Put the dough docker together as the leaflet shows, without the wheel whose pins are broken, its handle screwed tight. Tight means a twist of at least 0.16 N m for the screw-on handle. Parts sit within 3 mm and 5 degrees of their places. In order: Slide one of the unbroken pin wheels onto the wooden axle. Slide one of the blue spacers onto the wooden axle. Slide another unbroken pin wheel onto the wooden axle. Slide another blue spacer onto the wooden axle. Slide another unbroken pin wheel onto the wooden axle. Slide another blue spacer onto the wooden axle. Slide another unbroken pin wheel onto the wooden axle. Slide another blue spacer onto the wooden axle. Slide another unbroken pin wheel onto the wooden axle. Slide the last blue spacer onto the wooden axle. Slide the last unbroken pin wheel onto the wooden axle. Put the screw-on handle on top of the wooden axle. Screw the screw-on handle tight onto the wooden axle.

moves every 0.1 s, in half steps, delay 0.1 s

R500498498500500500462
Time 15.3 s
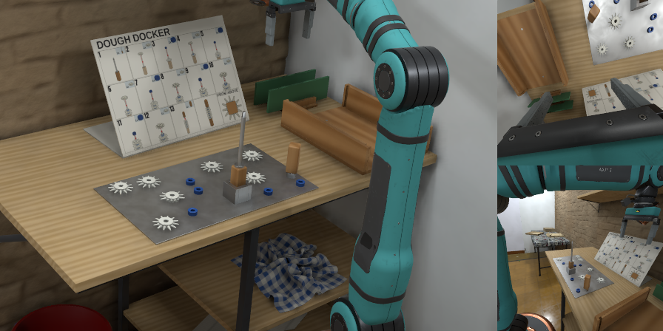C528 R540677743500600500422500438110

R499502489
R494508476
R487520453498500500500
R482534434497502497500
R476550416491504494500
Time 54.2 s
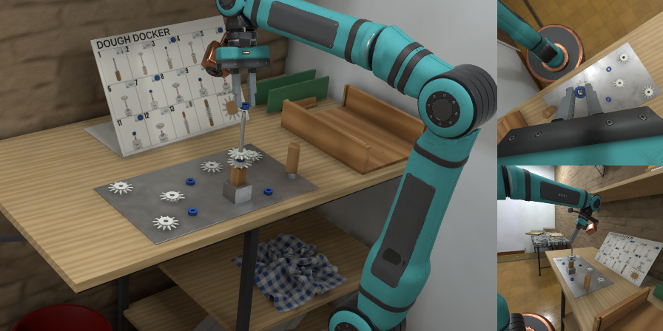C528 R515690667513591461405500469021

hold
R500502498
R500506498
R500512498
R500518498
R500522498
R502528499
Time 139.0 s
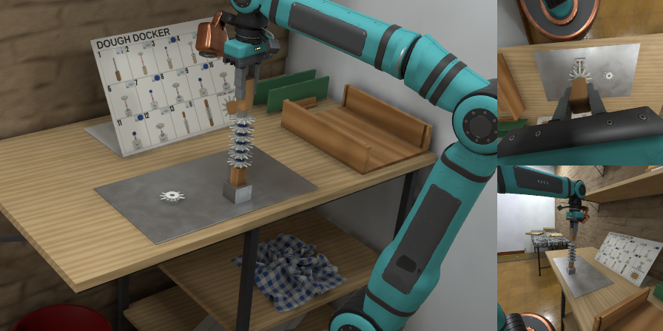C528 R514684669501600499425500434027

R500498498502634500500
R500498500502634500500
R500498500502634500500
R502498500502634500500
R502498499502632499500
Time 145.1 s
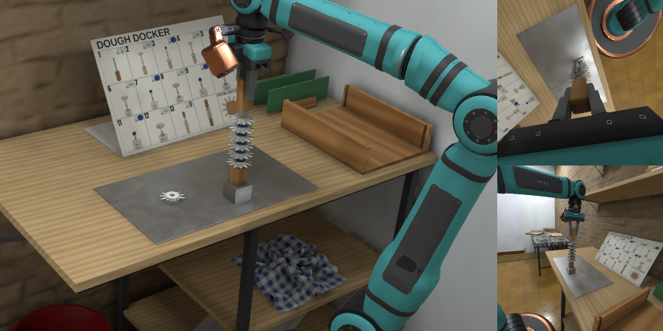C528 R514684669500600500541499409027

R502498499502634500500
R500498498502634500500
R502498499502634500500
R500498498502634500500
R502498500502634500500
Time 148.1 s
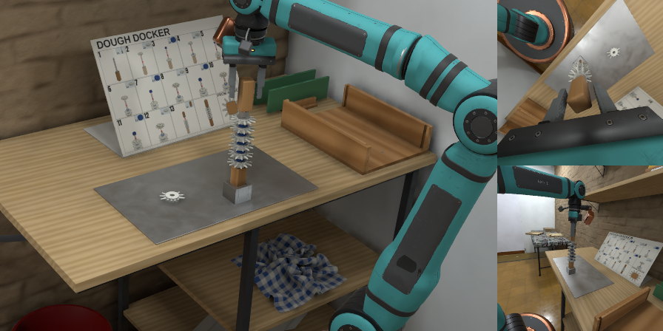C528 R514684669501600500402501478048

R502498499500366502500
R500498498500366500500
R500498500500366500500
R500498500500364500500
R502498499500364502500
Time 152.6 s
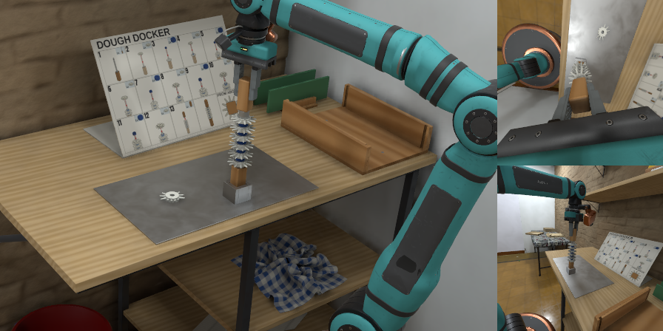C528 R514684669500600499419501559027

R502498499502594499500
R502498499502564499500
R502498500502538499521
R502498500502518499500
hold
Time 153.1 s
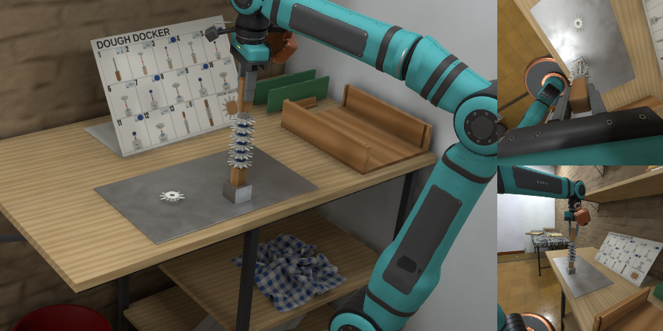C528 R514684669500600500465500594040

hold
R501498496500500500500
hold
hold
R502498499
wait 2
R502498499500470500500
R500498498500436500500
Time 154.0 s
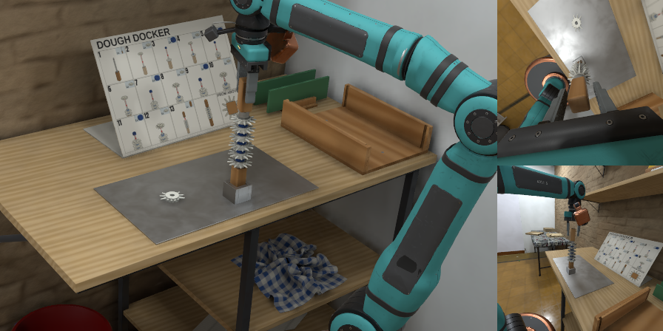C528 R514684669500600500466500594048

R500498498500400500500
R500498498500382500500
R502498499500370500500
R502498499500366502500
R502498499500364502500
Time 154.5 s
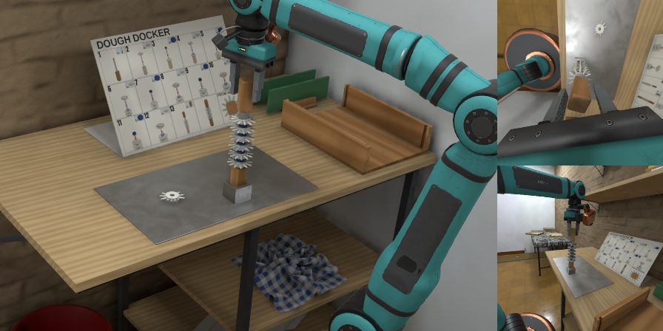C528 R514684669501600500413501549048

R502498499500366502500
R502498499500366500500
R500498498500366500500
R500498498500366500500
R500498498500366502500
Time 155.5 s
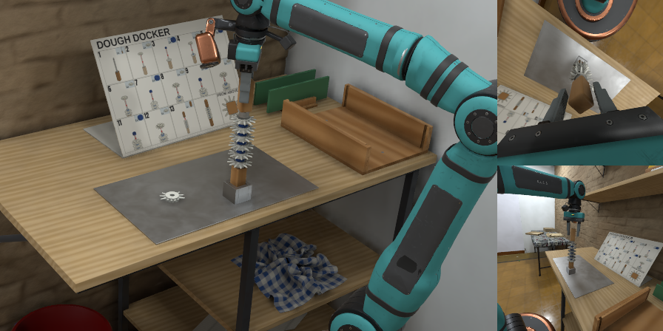C528 R514684669500600500500500400048

R500498498500366500500
R502498499500366500500
R502498499500366500500
R502498499500366500500
R500498498500368500500
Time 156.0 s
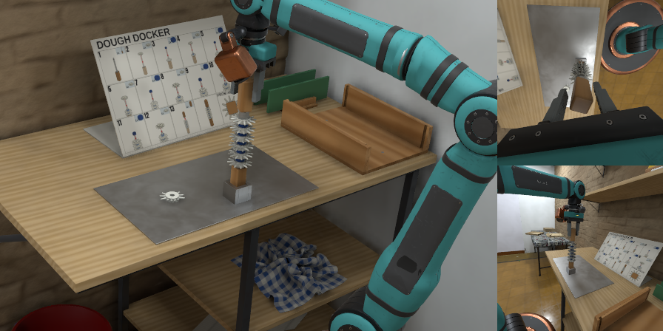C528 R514684669500600500586500449048

R500500498500380500500
R500500498500402498500
R502498499500438498500
hold
hold
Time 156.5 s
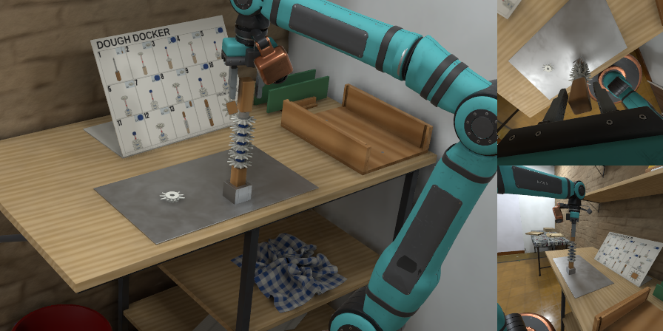C528 R514685669500600500595500531048

R500498498500500500460
R500498498500500500460
R500498498500500500460
R502498499
R502498499500506500500
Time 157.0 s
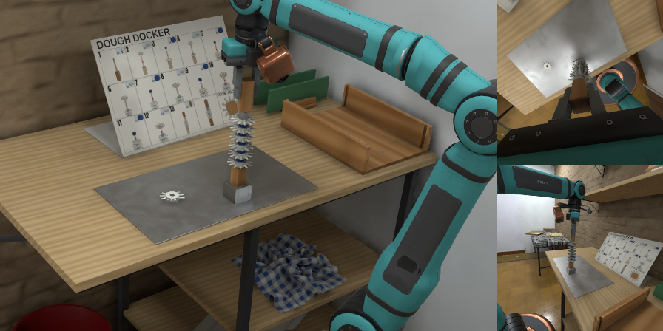C528 R514684669500600500594500534028

R502498499500528500500
R502498499500558500500
R502498499500592500500
R502498499500616500500
R500498498500628500500
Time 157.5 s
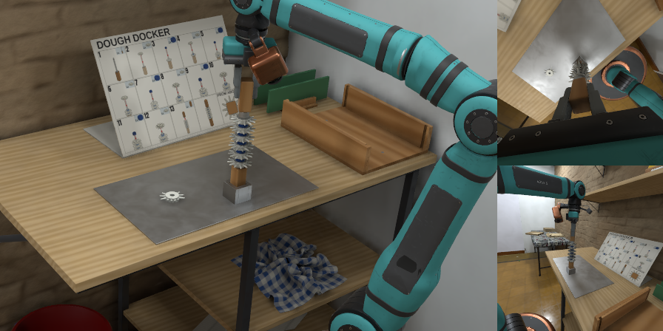C528 R514684669500600500600500505028

R500498498500632500500
R500498498500634500500
R502500499501634502500
R502500499501634502500
R502500499502634500500
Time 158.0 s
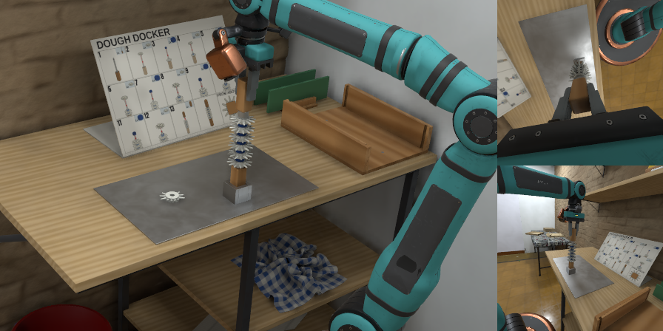C528 R514684669501600500557499418028

R500500500502634500500
R500500498502634500500
R500500498502634500500
R500500498502634500500
R500500498502634500500
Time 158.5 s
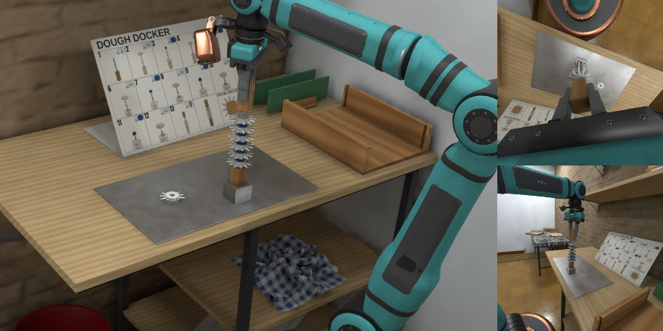C528 R514684669501600499468499405028

R500500498502634500500
R502500499502634500500
R502500500502634500500
R502500500502634500500
R500500500502632499500
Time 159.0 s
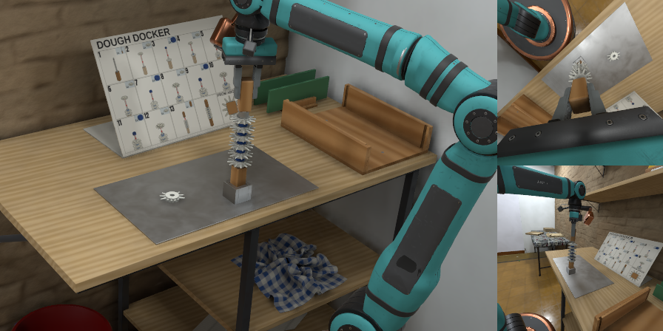C528 R514685669500600499402500480028

R500500498502616499500
R502500499502596499500
R502500499502572500500
R502500500502552500500
R502500500502536499500
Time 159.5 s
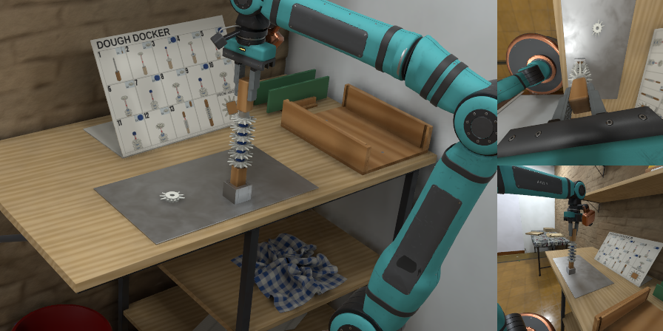C528 R514685669500600499426500567028

R502498500502524499500
hold
hold
R502498499502502500500
hold
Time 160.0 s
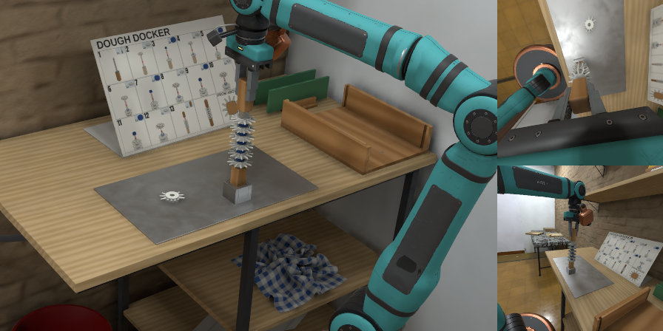C528 R514685669500600499439500579028

hold
R502498500502502500533
hold
hold
hold
R502496499
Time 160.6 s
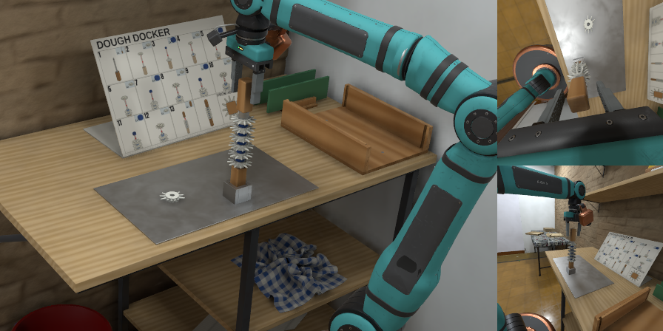C528 R514685669500600500440500580061

R500484498
R500464498
R500436498
R502414499
R502400499
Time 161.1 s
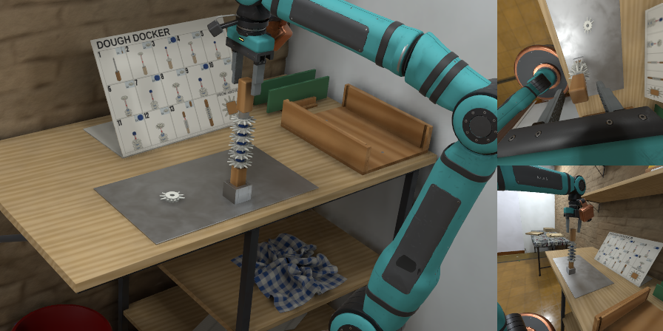C528 R514677669499600500440500580061

R502398499
R502410499
R500430498
R500454498
R501472496
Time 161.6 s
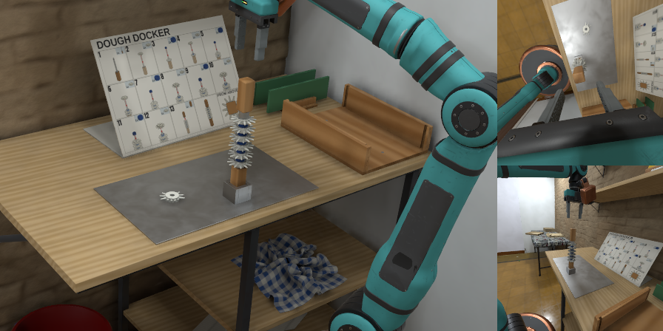C528 R514658669499600500440499580061

R502486499
hold
hold
hold
hold
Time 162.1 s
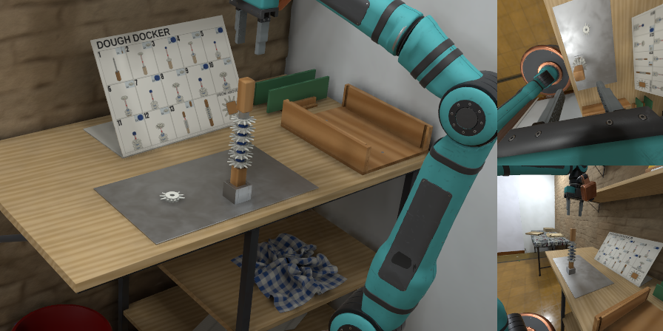C528 R514656669500600500440500580061

hold
hold
hold
hold
hold
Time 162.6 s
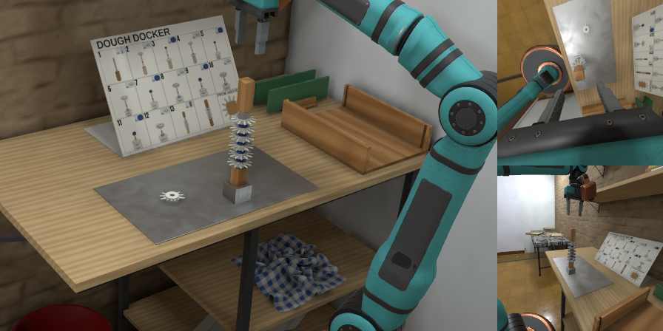C528 R514656669500600500440500580061

done
